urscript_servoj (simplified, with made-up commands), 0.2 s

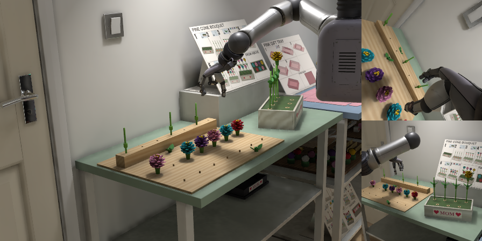R joints 122 52 52 124 -121 -69 83, 485 -151 958, 0 -13 -99, 99 -11 2, 61, tips 13 2 105, 20 76 105, 5 77 105, -8 34 56. Torso joints 768. Base. Camera -15 1337 1311, 37 -89 -27, -93 -38 -5
servoj([2.1301, 0.9082, 0.9152, 2.1713, -2.1185, -1.2010, 1.4531])
rq_move(61)
set_thumb([0.013, 0.002, 0.105])
set_index([0.020, 0.076, 0.105])
set_middle([0.005, 0.077, 0.105])
set_ring([-0.008, 0.034, 0.056])
set_torso([0.768])
set_base([0.000, 0.000, 0.0000])

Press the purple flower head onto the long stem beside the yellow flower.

servoj([1.9826, 0.6686, 0.9544, 2.0454, -2.1519, -1.1988, 1.6236])
rq_move(60)
set_base([0.000, 0.000, 0.0001])
